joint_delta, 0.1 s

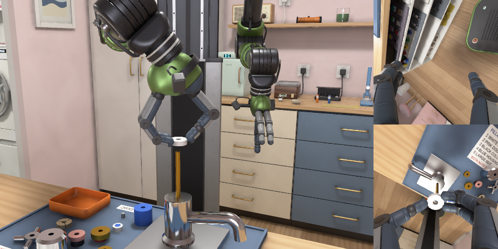R joints -14 41 56 43 -95 96, 665 6 202, -2 4 -100, 23 -97 -4, 23, tips 0 -22 129, 12 17 131, -12 18 131. L joints 0 -39 129 0 -104 0, 253 220 85, 44 0 -90, -90 0 -44, 126, tips 0 75 145, 12 -74 147, -12 -74 147. Torso joints 779. Base. Camera 1268 41 375, -97 -3 -22, -3 100 0

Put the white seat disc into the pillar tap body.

R501499492500506493485t500502499i500497499m500498499 B500500500
